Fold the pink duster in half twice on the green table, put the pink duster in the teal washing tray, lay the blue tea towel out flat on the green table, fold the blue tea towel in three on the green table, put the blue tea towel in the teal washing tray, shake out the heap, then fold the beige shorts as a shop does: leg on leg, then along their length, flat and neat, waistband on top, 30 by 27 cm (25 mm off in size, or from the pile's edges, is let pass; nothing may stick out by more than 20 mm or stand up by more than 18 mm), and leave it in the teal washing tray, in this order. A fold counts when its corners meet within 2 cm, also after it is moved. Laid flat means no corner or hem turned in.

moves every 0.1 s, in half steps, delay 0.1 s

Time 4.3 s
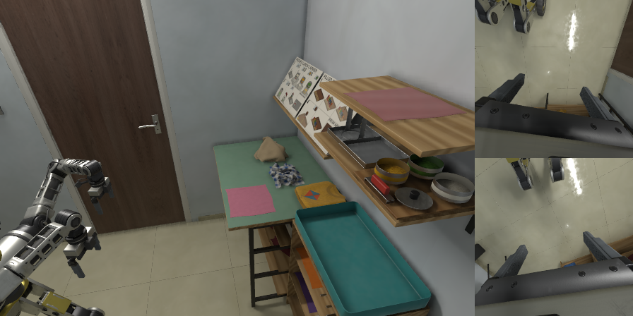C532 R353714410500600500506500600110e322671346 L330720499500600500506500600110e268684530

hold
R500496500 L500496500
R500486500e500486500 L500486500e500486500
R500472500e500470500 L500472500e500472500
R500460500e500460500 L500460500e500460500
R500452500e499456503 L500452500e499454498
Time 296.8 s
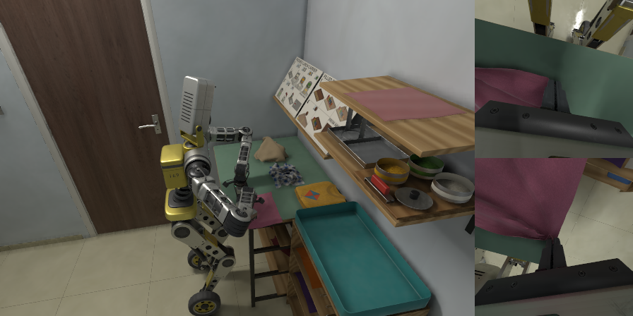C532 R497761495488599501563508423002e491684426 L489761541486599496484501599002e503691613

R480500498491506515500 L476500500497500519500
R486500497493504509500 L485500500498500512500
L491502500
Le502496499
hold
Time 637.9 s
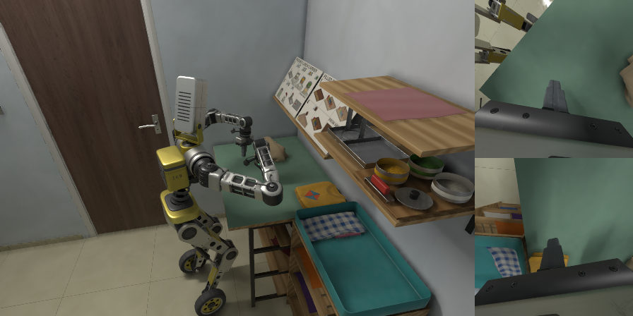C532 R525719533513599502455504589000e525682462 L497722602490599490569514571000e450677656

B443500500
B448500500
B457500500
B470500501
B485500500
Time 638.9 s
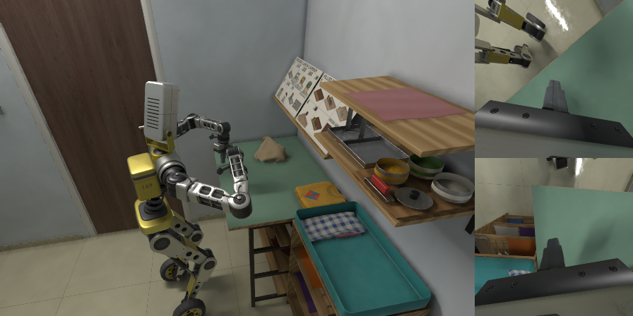C532 R496719517513599502457504590000e495682446 L469722586490599490570514570000e423677641

R499500498 B499500469
L502500499 B499500464
B500500458
B500500452
B500500447
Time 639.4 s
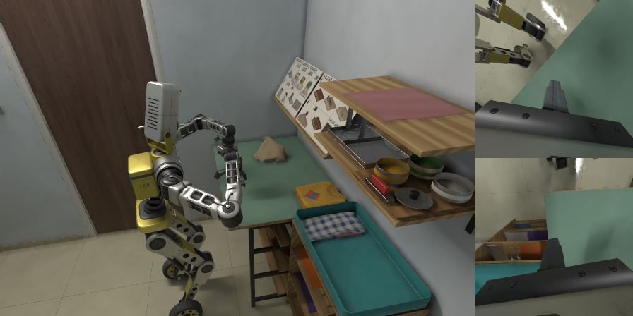C532 R494719504513599500468504595000e484682434 L476722576489599492578514560000e437677636

L499500498 B500500443
B500500439
B500500434
R499500498 B500500430
B500500427
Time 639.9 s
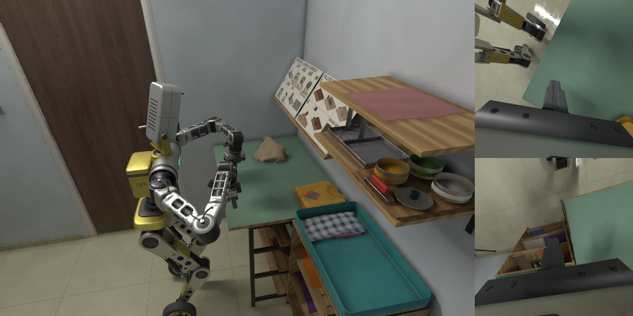C532 R487719482513599497491504599000e461682416 L486722555487599494590514541000e461677623

B500500425
B500500422
B500500419
B500500418
B500500417
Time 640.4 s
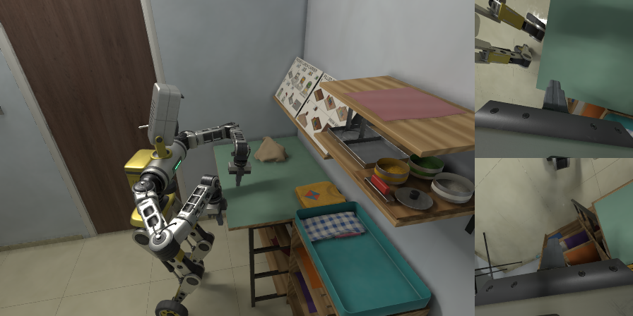C532 R470719456512599494520504598000e427682400 L491722527486599498598514513000e487677599

B500500416
B500500415
B500500416
B500500417
B500500418
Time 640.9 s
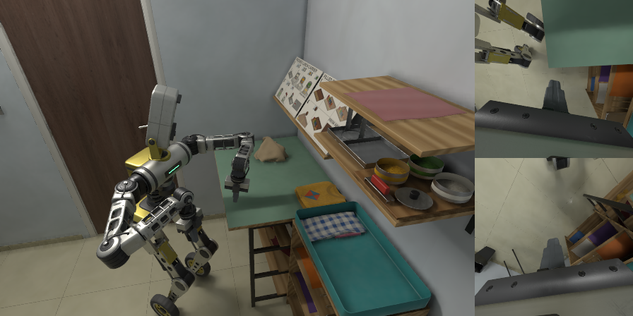C532 R445719435509599490550504587000e386682396 L487722496486599503597514482000e506677565

B500500419
B500500421
B500500424
B500500427
B500500430
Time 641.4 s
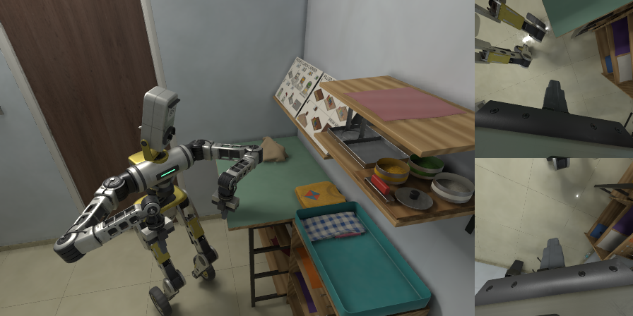C532 R415719423506599488574504567000e347682404 L474722469488599507587514453000e513677529

B500500433
B500500437
B500500442
B500500447
B500500452
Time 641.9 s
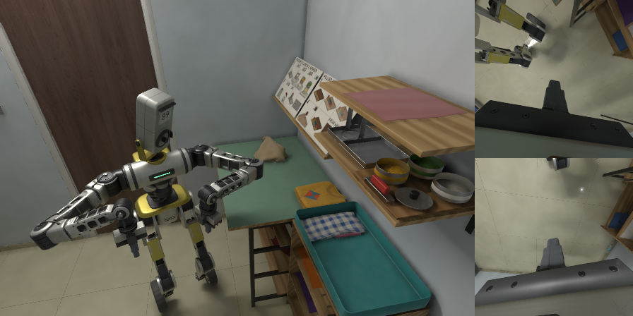C532 R390719421503599487588504547000e319682419 L457722450490599509573514433000e510677499

B500500457
R502500499 B500500463
B500500468
B500500474
B500500480
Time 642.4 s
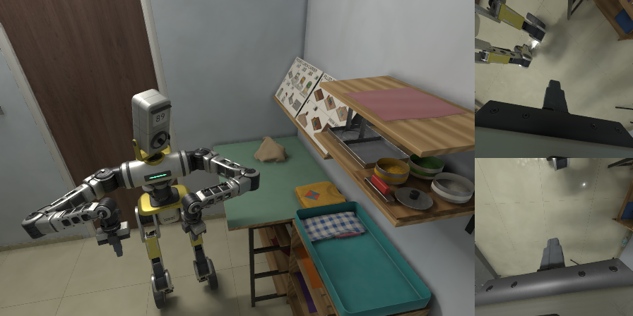C532 R374719423500599487594504533000e303682432 L445722441492599511561514422000e505677480

L503500501 B500500487
R502500499 B500500493
B502500498
B510500500
B521500500
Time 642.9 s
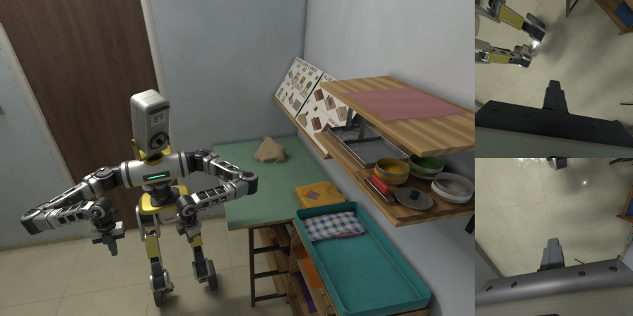C532 R369719423500599487596504528000e300682435 L442722439492599511558514419000e503677475

R501502497 B532500500
B542500500
B551500500
B558500500
B562500500
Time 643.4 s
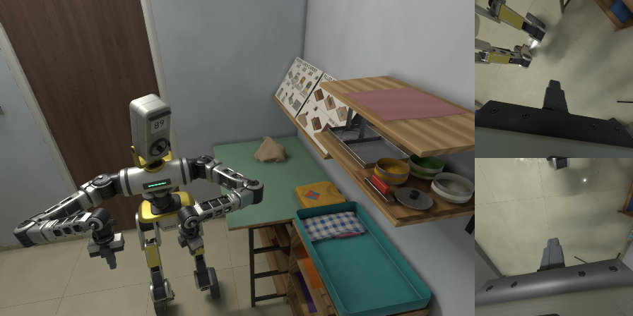C532 R375719405500599486596504528000e305682417 L447722421492599511558514419000e508677457

B564500500
B565500500
B563500500
B559500499
B552500499
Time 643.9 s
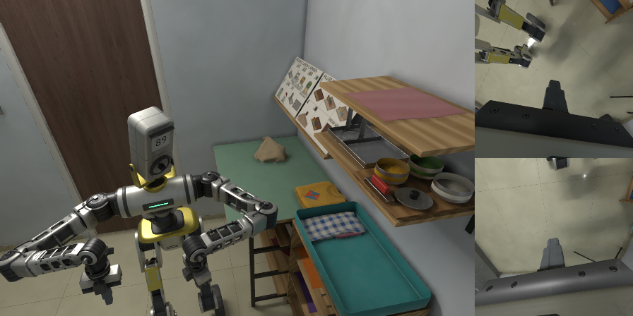C532 R384719371500599487596504528000e315682384 L457722387492599511558514420000e518677424

B545500500
B536500501
B525500500
B513500500
B504500501
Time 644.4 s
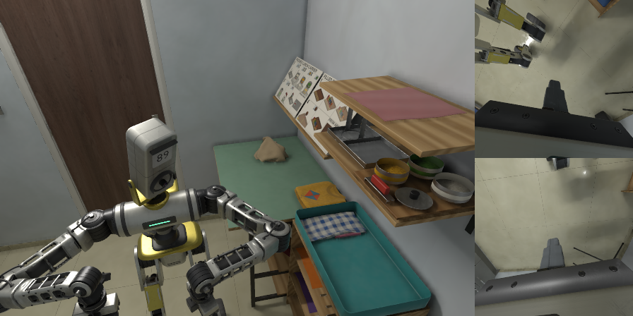C532 R391719349500599487596504528000e321682362 L463722364492599511558514420000e524677402

B502500506
B504500513
B508500520
B511500527
B514500534
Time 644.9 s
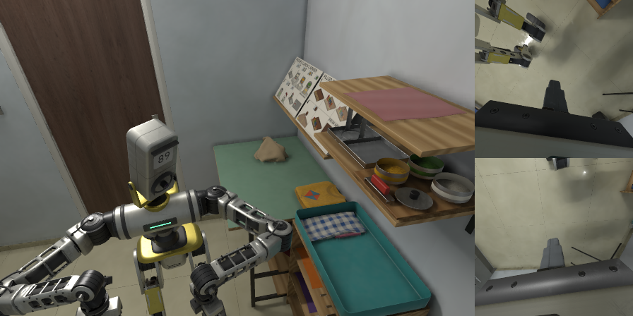C532 R395719346500599487595504532000e325682356 L467722364492599511561514422000e527677403

R502500499 B516501541
L503500501 B519501548
B521501553
B523501558
B524501563
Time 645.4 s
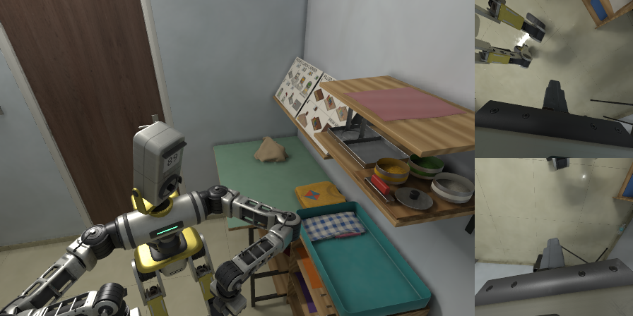C532 R416719336502599487588504547000e345682334 L483722365490599509573514433000e536677414

B526502568
B528502572
R503500501 B529502575
B530502578
B531502580
